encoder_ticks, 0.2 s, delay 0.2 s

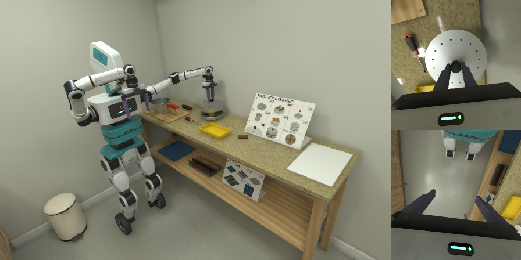R joints 139 13 -100 84 -43 97 -111, 371 -20 319, 0 0 -100, 0 100 0, 128. L joints 0 102 4 54 98 -100 -42, 302 729 154, 1 0 -100, 13 99 0, 33. Torso joints 372. Base. Camera 1507 -649 800, -64 62 -45, 72 69 -9
3629,2197,906,3001,1558,3156,789,128,2047,3205,2090,2664,3161,915,1568,33,372,0,0,2048

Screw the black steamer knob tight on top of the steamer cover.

3629,2198,906,3001,1558,3157,788,128,2049,3202,2096,2666,3155,913,960,23,371,0,0,2048
